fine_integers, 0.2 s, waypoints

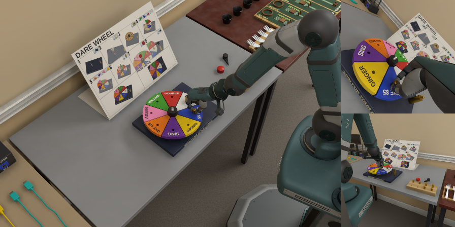R 512 10 82, 9 0 -100, 100 -1 9, 0, tips 15 38 124, 16 59 125, 6 45 62. Base. Camera 158 861 1224, 29 -55 -78, -88 -47 -1
51193,988,8230,21870,21591,1042,0,1534,3751,12366,1571,5933,12477,615,4457,6234,0,0,0

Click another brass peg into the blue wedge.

51184,995,8377,21885,21622,993,0,1945,6582,11002,2185,3034,11009,610,4459,6224,3,0,4
